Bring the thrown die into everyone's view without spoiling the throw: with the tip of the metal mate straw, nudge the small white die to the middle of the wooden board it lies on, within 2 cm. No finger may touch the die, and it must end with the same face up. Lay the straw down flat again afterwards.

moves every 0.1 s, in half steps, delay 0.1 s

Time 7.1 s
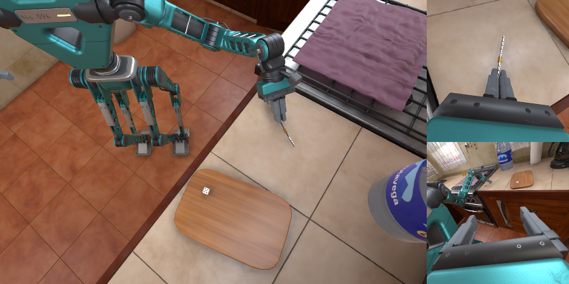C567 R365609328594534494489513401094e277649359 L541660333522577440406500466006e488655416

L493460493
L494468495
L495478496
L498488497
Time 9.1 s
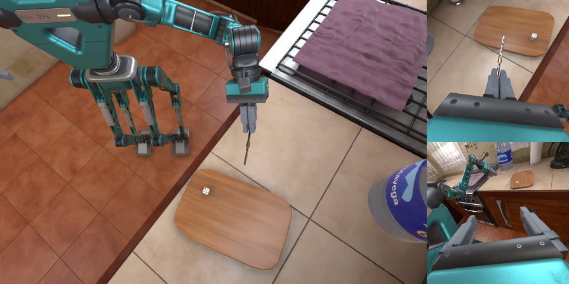C567 R365609328594534494489513401094e277649359 L515639314508576435405526518006e500642407

L446494462501532484500
L446504462501532484500
L449514465501532484500
L454524469502532486500
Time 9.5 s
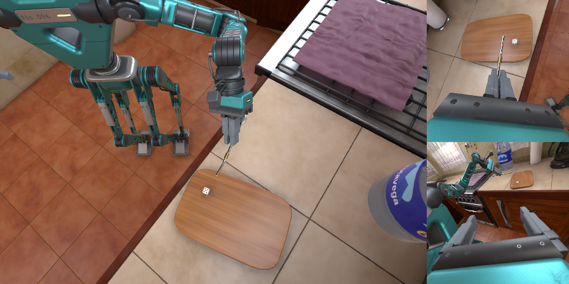C567 R365609328594534494489513401094e277649359 L502638305502576435416537541006e504635403

L459532473502530486500
L468534478501526487500
L477532484500520490500
L486524490501514494500
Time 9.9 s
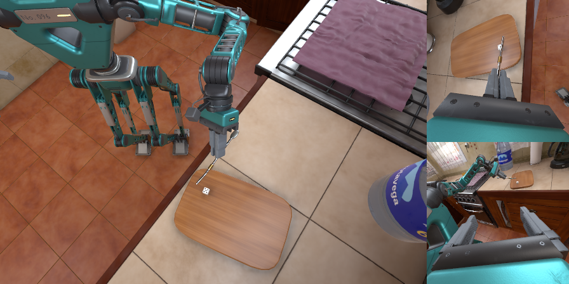C567 R365609328594534494489513401094e277649359 L493645299495577437434545560006e506631401

L494516495502508496500
L499506498500504497500
hold
L498500501
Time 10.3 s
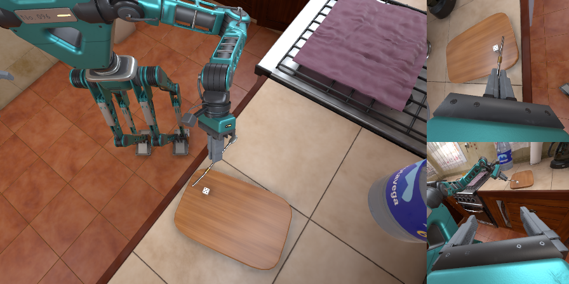C567 R365609328594534494489513401094e277649359 L491648298494578438439546564006e506630400

hold
L500500500
hold
hold
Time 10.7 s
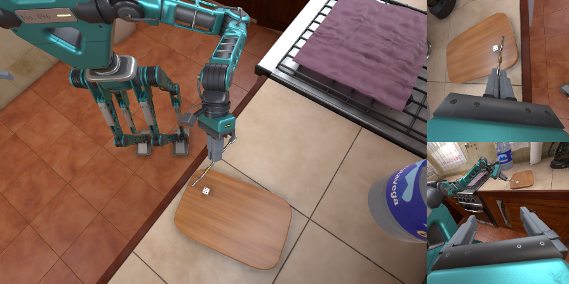C567 R365609328594534494489513401094e277649359 L491648298494578438439546564006e506630400

L500504500
L500510500
L500516500
L500522500
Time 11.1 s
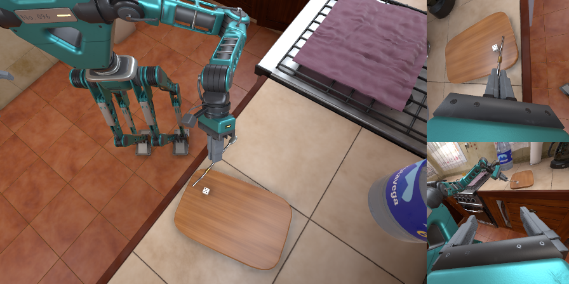C567 R365609328594534494489513401094e277649359 L491650298494578438439546564006e506631401

L502522499
L507520495
L511514492
L514506488
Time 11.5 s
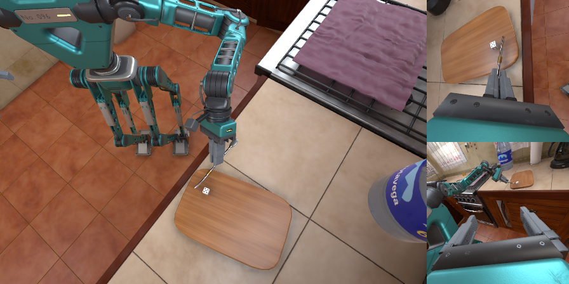C567 R365609328594534494489513401094e277649359 L492654297494578438439546564006e506632401

L517500486
L520500483
L522500480
L524500478
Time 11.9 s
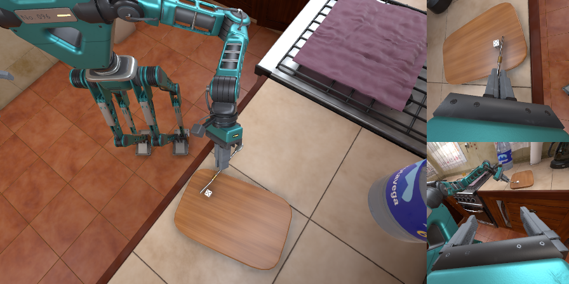C567 R365609328594534494489513401094e277649359 L496655294494578438439546564006e506631399

L525500480
L525498480
L524500478
L524500478
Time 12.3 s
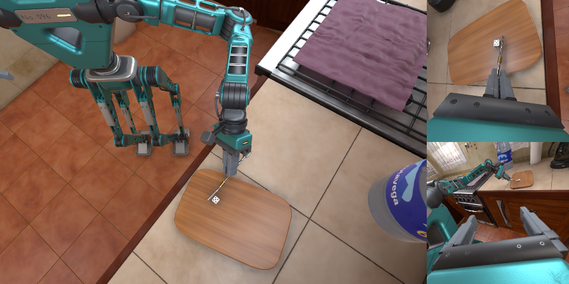C567 R365609328594534494489513401094e277649359 L502655289494578438439546564006e508627396

L524498478
L523500481
L525500480
L524500478
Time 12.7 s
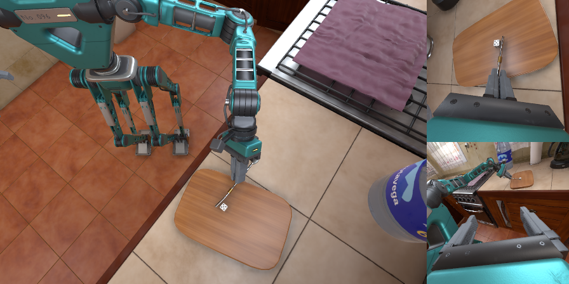C567 R365609328594534494489513401094e277649359 L507655284494578438439546564006e508625392

L521500481
L517500486
L512500489
L507500493
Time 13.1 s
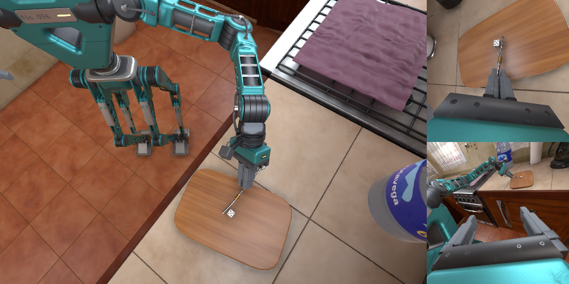C567 R365609328594534494489513401094e277649359 L511655281494578438439546564006e507626387

L505500497
hold
hold
L497498502
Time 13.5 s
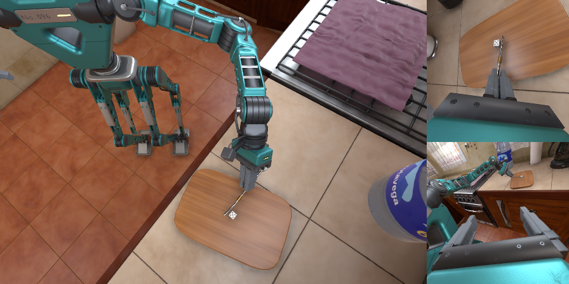C567 R365609328594534494489513401094e277649359 L512655280494578438439546564006e506626386

L495494503
L494482509501500502500
L493470517501498504500
L497462534502494510500
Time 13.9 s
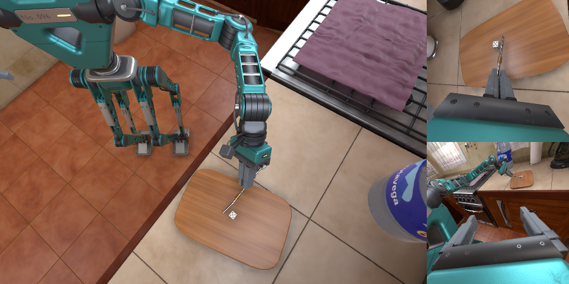C567 R365609328594534494489513401094e277649359 L511652281493578438438545564006e507625387

L497462548504490517500e510478539
L500474559504488519500e497522538
L505490567505488521500
L508504575507486524500
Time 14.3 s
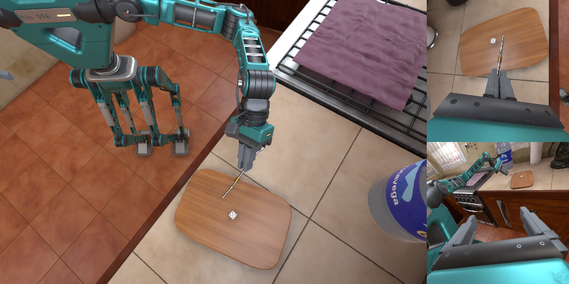C567 R365609328594534494489513401094e277649359 L511645292488578439428536560006e508623394

L509522586509484528500
L511540590509482530500
L511554585509482530500
L507558573508484529500
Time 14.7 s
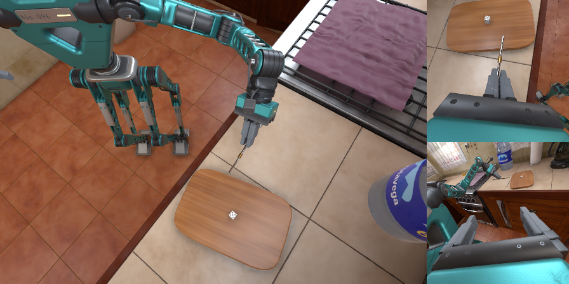C567 R365609328594534494489513401094e277649359 L513649309480578441417519553006e503638404

L503554554506486523500
L502548535506490515500
L503534518503496508500
L500522507501498504500
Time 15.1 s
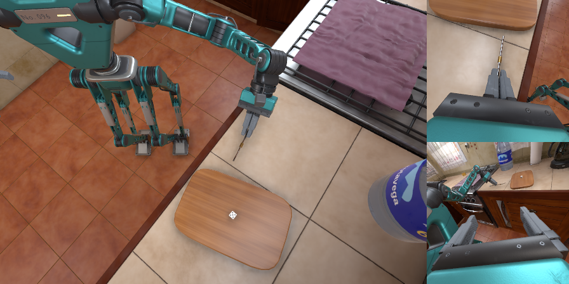C567 R365609328594534494489513401094e277649359 L514661322473577442410501544006e496647412

L500514503
L500508500
hold
hold
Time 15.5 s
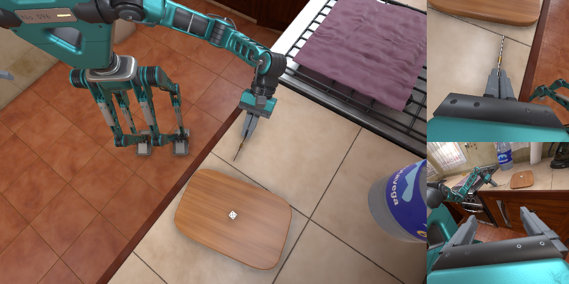C567 R365609328594534494489513401094e277649359 L514664322472577442410500543006e495648413

L500500500500500500519
hold
hold
hold
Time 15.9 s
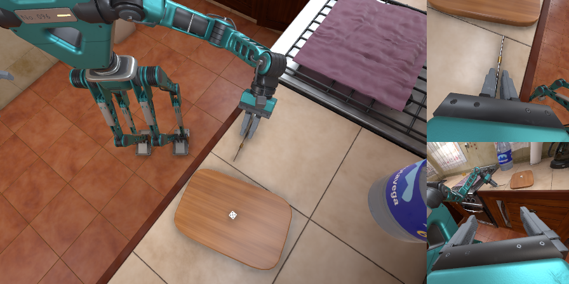C567 R365609328594534494489513401094e277649359 L514664322472577442410500543020e495648413

L500500500500500500517
L500494500
L501488502500500500533
L503472508
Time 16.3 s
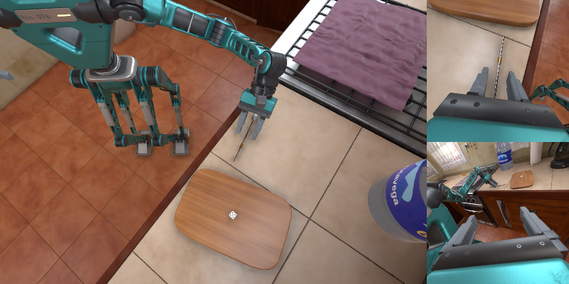C567 R365609328594534494489513401094e277649359 L514663322472577442410500543046e495648413

L506456515500500500540
L512440524500500500535
L516430530
L517432535
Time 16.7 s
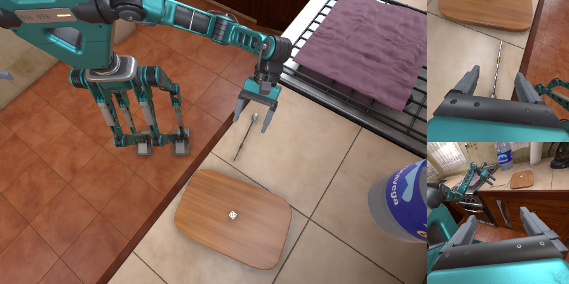C567 R365609328594534494489513401094e277649359 L516652326472577442410500543082e497645413

L517438535
L511454526e513476508
L506470515e511476512
L505486507
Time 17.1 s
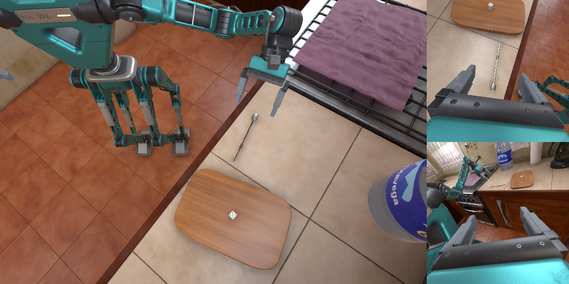C567 R365609328594534494489513401094e277649359 L519640333472577442410500543094e500640414

hold
L500500500
hold
hold
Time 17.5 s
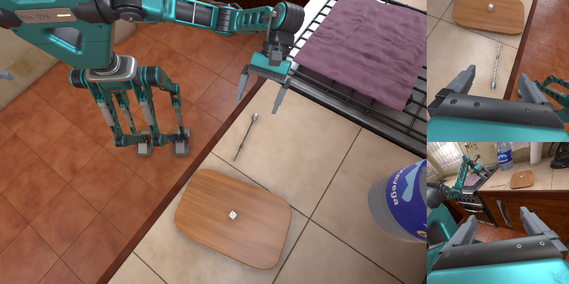C567 R365609328594534494489513401094e277649359 L520639333472577442410500543094e501639415

hold
hold
hold
hold
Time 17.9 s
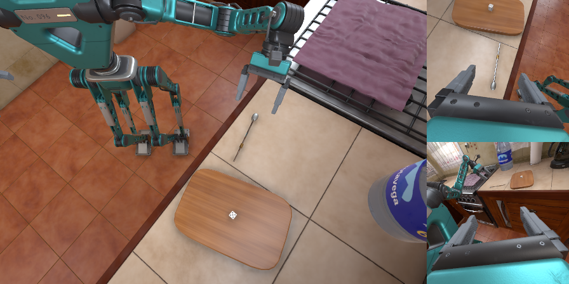C567 R365609328594534494489513401094e277649359 L520639333472577442410500543094e501639415

hold
hold
hold
hold
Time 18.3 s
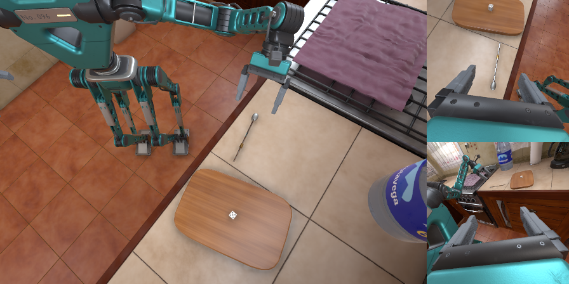C567 R365609328594534494489513401094e277649359 L520639333472577442410500543094e501639415

hold
hold
hold
hold
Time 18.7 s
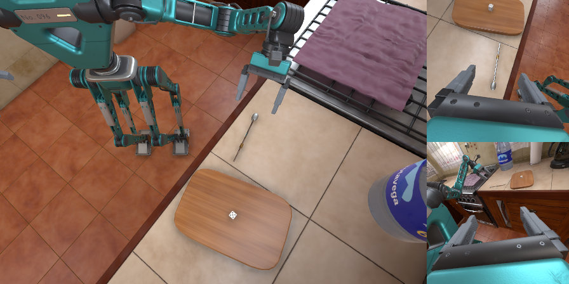C567 R365609328594534494489513401094e277649359 L520639333472577442410500543094e501639415

done
